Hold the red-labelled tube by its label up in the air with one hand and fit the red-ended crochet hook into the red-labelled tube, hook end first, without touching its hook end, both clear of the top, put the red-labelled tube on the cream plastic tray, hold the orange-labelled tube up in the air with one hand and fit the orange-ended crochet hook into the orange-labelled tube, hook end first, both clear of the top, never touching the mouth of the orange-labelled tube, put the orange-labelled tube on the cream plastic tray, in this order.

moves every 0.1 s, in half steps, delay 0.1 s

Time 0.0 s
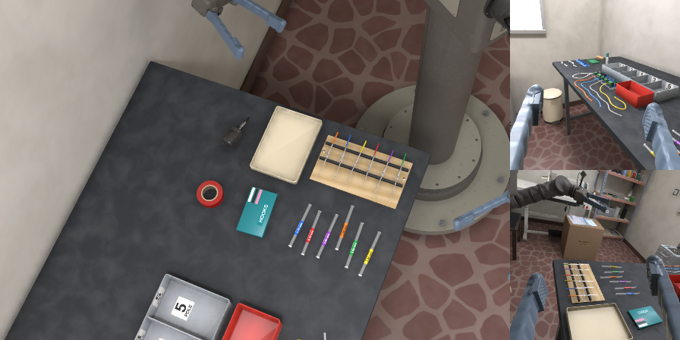C567 R459844462569519430441457431124e463864568 L560850343422507438439513578124e643882452

hold
R504502497503502499500 L496502500503502499500
R511506492504504500500 L487506498505504498500
R525512481510510498500 L474514498512510497500
R539520470516518499500 L455524500520514496500
R553530459523526498500 L436532504529518492500
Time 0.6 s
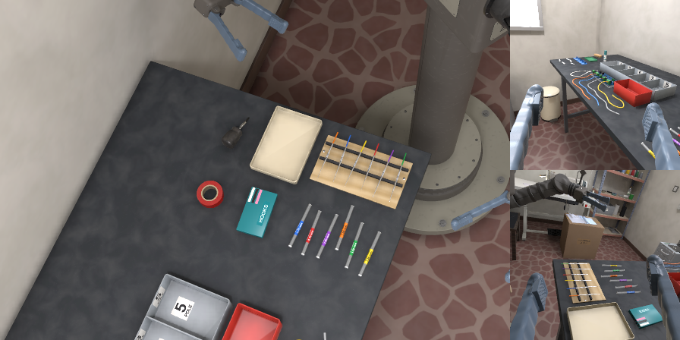C567 R462845461567521428439460432124e465865569 L557851343420510440441510580124e644882447

R564538451529530496500 L417538511534518485500
R570542447531534495500 L404540518539516479500
R571544446531536495500e529530496 L399544524542510474460
R570544447533538496500e524528487 L399544529544504470460
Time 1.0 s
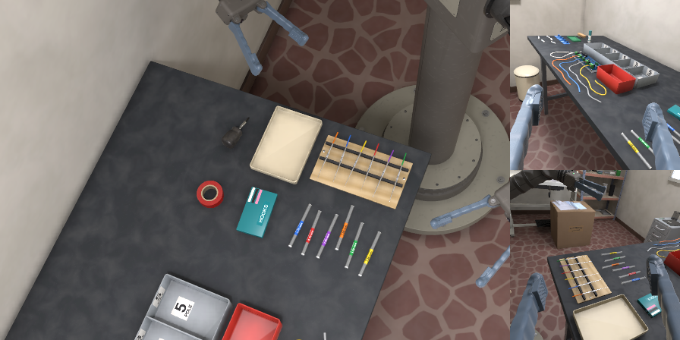C567 R472851453554532422427472437124e469870570 L543857345416526452450498587118e644882429

R570546447533538496460 L401546530543500467460
R567546450533538496460 L401546530541498466460
R566546452533538496460 L403546531539496466460
R559544456531536495500 L407544530538492467465e455416309
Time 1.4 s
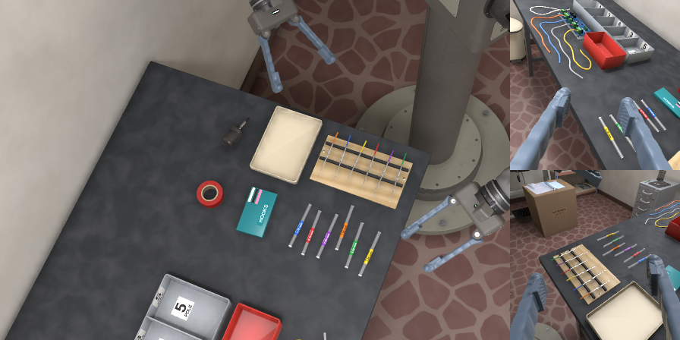C567 R483859444538546420415484450124e471873565 L527865350423551462449486585036e637878403

R554542462530534497460 L414544530533490469500e465376303
R548540466529532496460 L422544527530488470500e458356313
R544540468529530496460 L427546527529486472500e433368341
R543540467527530495460 L430548526529484472500e406396374
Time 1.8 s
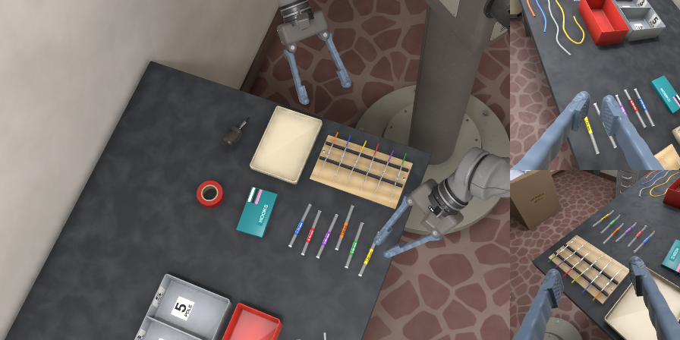C567 R492866438524559423407493465075e470875555 L512872355435569469442480579014e629859373

R542540469526528497460e478490422 L431550528528484474500e391422405
R541536471526528497471e434444430 L431550528526482475500e382442427
R540536473526526497500e387384430 L430550530523482476500e377458447
R537538474526528497500e365332416 L429552532521480475500e369466458
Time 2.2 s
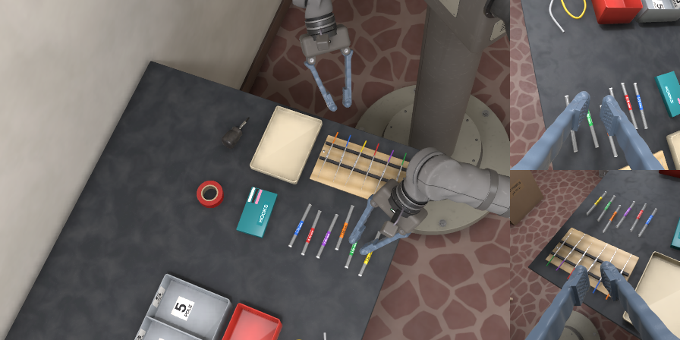C567 R500873433514569429402499480014e462869543 L501880359449582474431479569014e610848358

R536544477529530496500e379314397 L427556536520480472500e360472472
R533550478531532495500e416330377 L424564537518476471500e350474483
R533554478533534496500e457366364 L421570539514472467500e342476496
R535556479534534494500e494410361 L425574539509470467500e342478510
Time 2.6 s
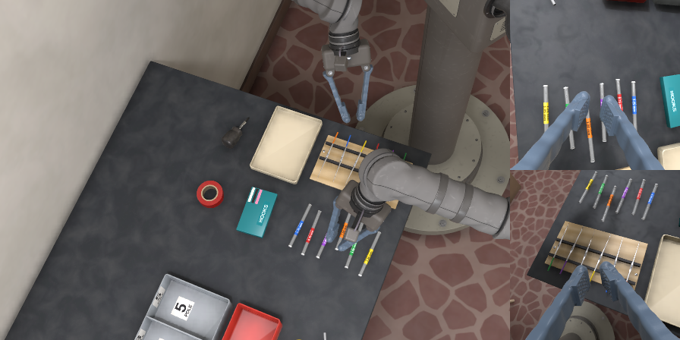C567 R506880428504579439400503497014e446842524 L489890364466592479419483557014e587844355

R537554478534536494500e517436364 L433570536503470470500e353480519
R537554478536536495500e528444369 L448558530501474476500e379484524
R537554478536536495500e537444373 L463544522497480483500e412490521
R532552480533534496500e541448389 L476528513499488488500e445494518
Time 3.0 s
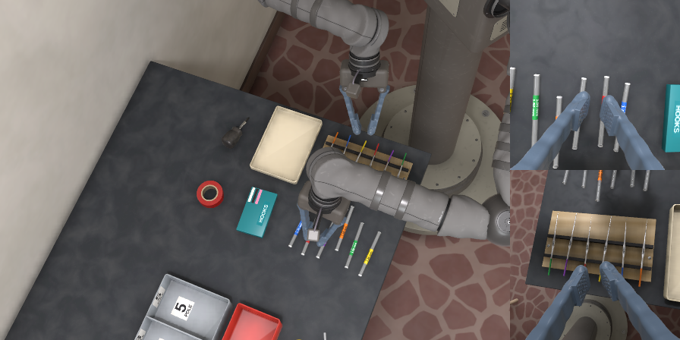C567 R512889425495590456402504518014e450832502 L478901369486596477409496542014e565841358

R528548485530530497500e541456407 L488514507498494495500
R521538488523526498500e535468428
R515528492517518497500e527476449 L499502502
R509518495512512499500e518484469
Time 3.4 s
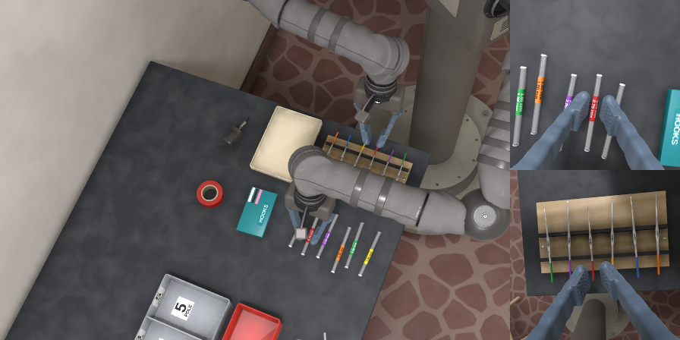C567 R516897422490596472406501535014e456826489 L476904370490597476408500539014e561841359

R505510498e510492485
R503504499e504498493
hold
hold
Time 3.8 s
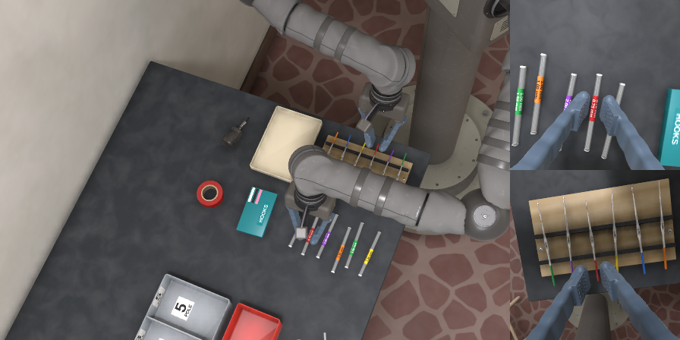C567 R517898422490597476408500539014e457825487 L476904371490597476408500539014e561841359

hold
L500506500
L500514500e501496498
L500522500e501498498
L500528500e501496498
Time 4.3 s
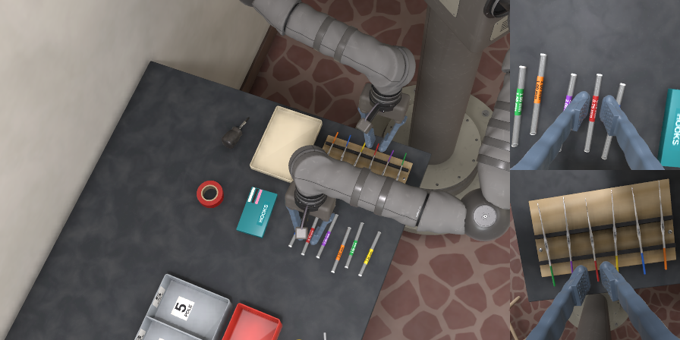C567 R517898422490597476408500538014e457825487 L476905371490597476408500539014e561841359

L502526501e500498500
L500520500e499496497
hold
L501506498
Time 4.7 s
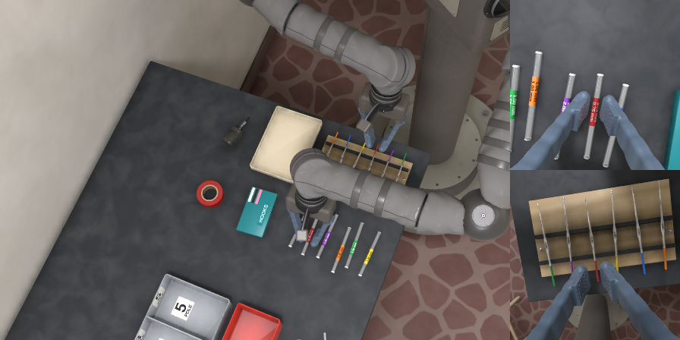C567 R517898422490597476408500538014e457825487 L476909371490597476408500539014e561840359

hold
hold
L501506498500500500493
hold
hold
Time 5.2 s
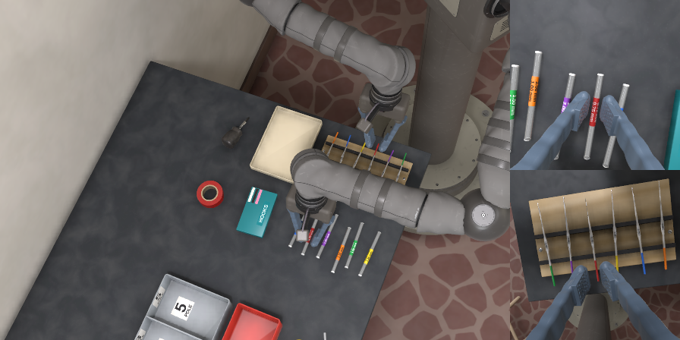C567 R517898422490597476408500538014e457825487 L476909371490597476408500539011e561840359

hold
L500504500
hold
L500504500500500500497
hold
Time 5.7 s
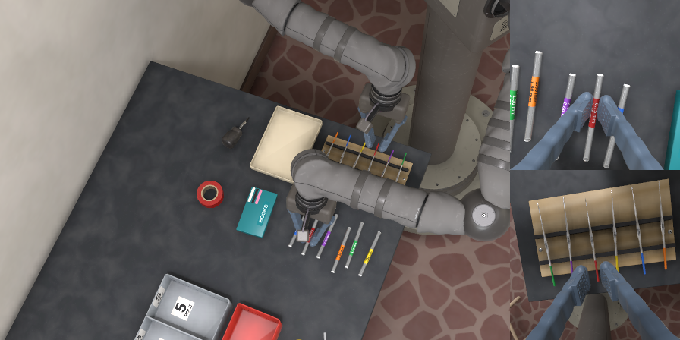C567 R517898422490597476408500538014e457825487 L476909371490597476408500539006e561840359

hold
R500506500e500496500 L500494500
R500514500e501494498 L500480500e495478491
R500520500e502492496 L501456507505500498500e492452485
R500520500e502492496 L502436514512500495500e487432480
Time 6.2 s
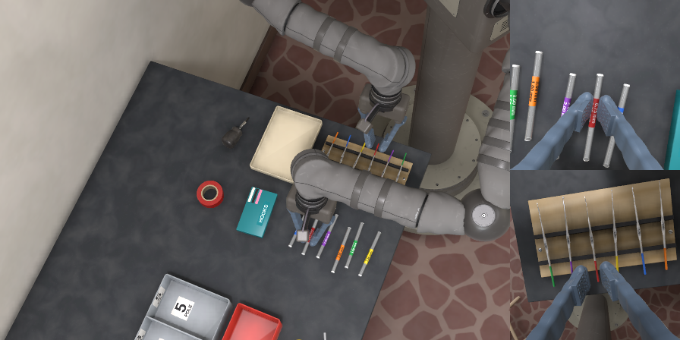C567 R517899422490597476408500538014e458824486 L476908371490597476408500539006e561837358

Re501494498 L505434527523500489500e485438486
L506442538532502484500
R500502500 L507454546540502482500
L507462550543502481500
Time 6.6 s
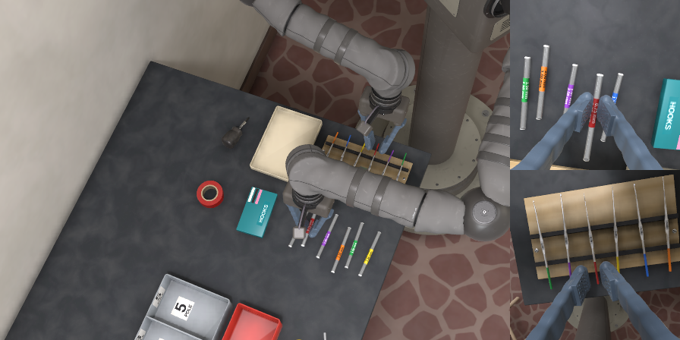C567 R517902422490597476408500538014e458824486 L477898375495599488408500539006e559829356

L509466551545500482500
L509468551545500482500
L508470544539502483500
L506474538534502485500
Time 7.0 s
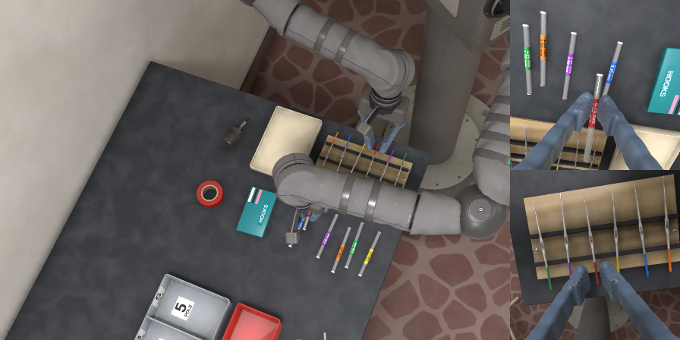C567 R517902422490597476408500538014e458824486 L478892383506599513408500539006e556828357

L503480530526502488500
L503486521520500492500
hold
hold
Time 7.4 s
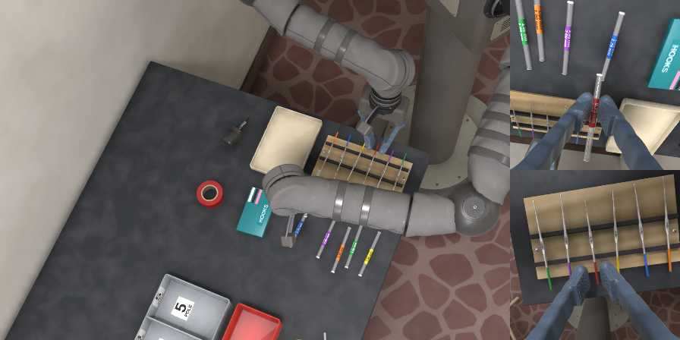C567 R517902422490597476408500538014e458824486 L479889388512596527408500540006e554827358

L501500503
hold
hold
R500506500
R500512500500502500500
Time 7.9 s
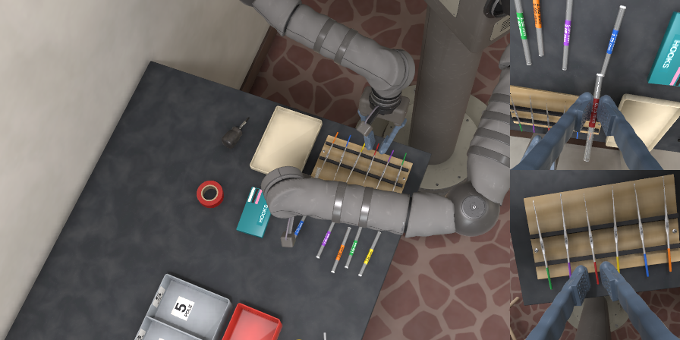C567 R517902422490597476408500538014e458824486 L479889388512595528408500540006e554827358

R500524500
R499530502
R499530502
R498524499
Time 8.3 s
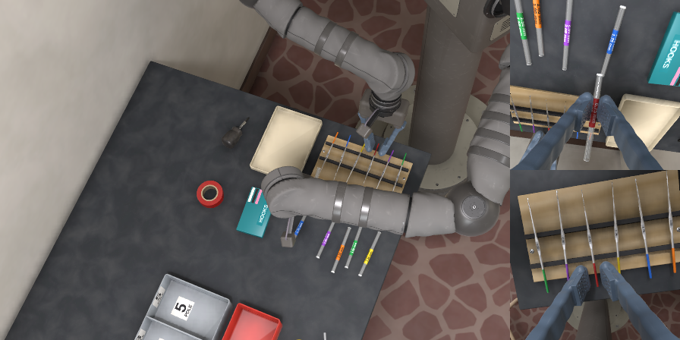C567 R517906422490597477408500539014e458827486 L479889388512595528408500540006e554827358

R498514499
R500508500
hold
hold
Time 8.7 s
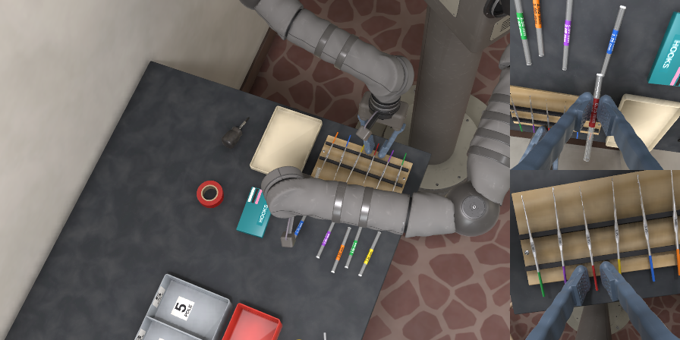C567 R517908422490597476408500539014e458828486 L479889388512595528408500540006e554827358

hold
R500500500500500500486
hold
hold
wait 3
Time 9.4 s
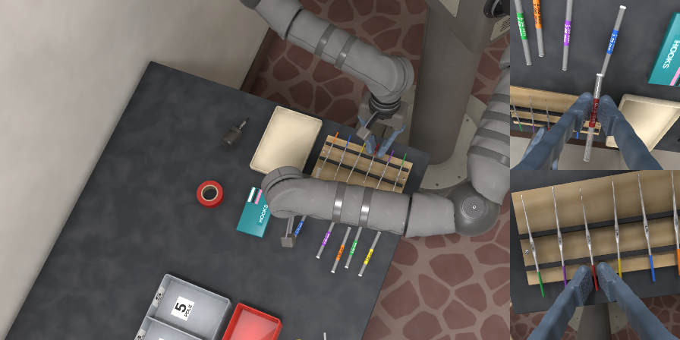C567 R517908422490597476408500539002e458828486 L479889388512595528408500540006e554827358

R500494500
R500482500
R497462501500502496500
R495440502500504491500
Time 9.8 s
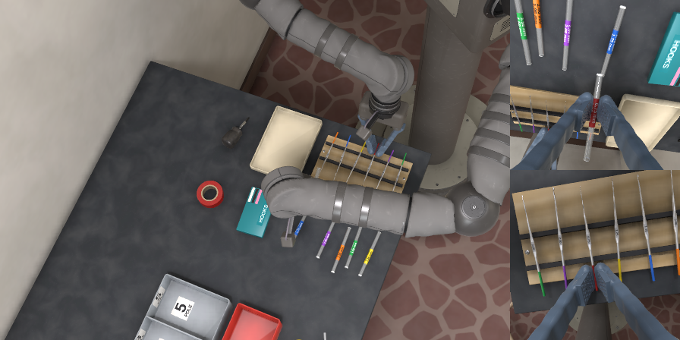C567 R517906422490597476408500539001e458826486 L479889388512595528408500540006e554827358

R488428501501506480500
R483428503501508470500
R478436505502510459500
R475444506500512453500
